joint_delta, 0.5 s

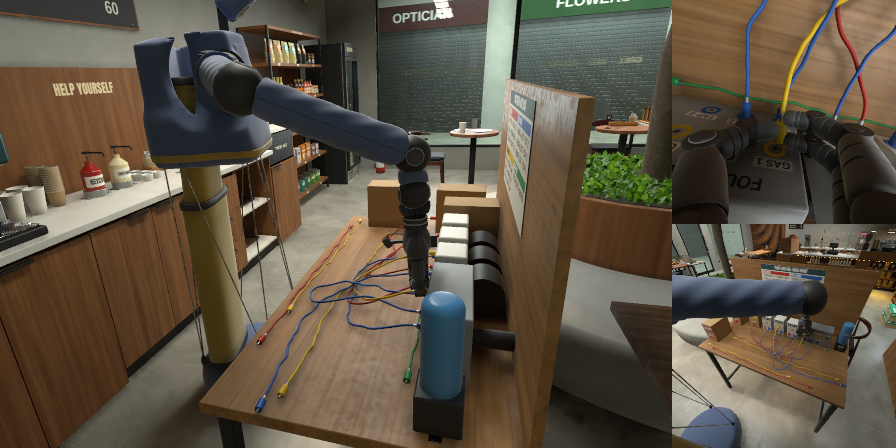R joints 78 72 -102 75 -63 0 11, 698 -789 103, 7 -2 -100, 13 99 -1, 4, tips 0 -18 160, 15 8 161, -15 10 162. Torso joints 916. Base. Camera 539 -1744 637, -5 94 -34, 100 3 -5

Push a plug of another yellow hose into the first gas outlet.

R498512503520498495505496t500522485i500482488m500478487 B500500499
